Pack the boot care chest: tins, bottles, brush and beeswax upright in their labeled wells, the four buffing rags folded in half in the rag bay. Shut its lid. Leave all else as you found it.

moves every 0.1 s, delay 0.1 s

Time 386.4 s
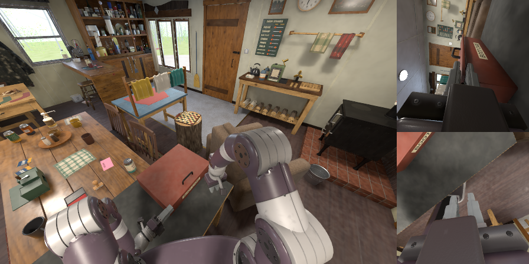C539 R516666337500600500592500539021e527552298 L459694326562500578500600500013e411628294

L503502497
L503502497
L502499498
hold
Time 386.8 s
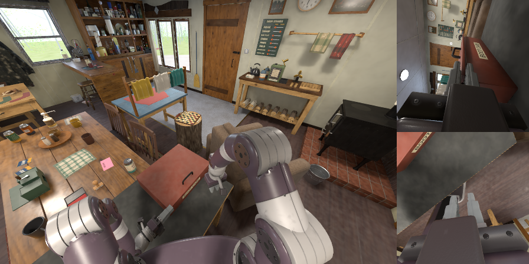C539 R516666337500600500592500539021e527552298 L459694326562500579500600501013e411628294

hold
hold
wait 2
L503499497
L503497497
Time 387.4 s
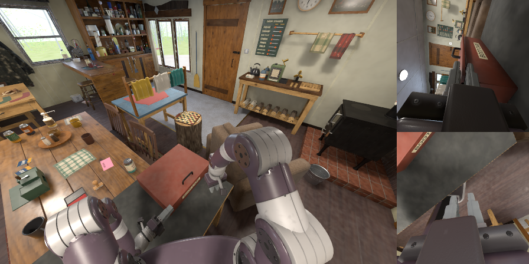C539 R516666337500600500592500539021e527552298 L459694325562500579500600500014e411628294

hold
L502497498
L503498497
L503499497
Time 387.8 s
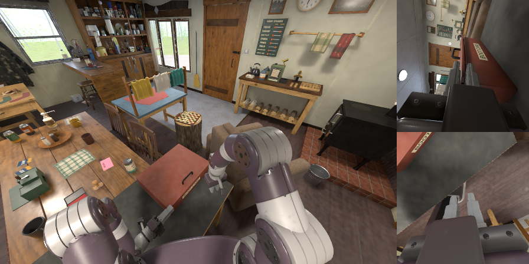C539 R516666337500600500592500539021e527552298 L459693325562501578500600499014e411627294

hold
L502500498
L502501498
L501501499
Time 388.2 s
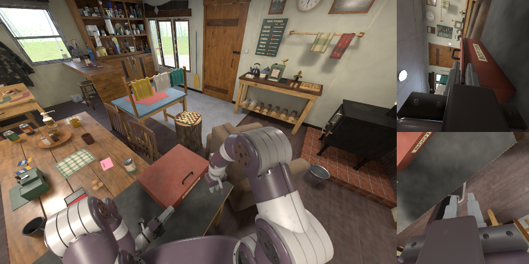C539 R516666337500600500592500539021e527552298 L460694324562501578500600499014e411628294

L501501499
L501501499
L501501499
L501501499
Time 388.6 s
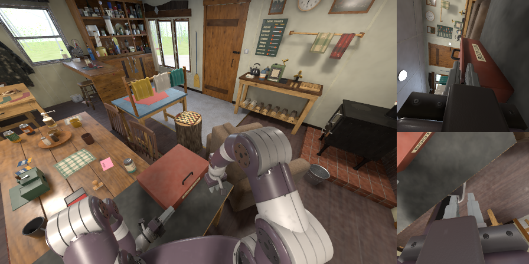C539 R516666337500600500592500539021e527552298 L460695324562501578500600499014e411629294

L500502499
L500501499
hold
hold
R501499499500500500540 L500499497500500500540
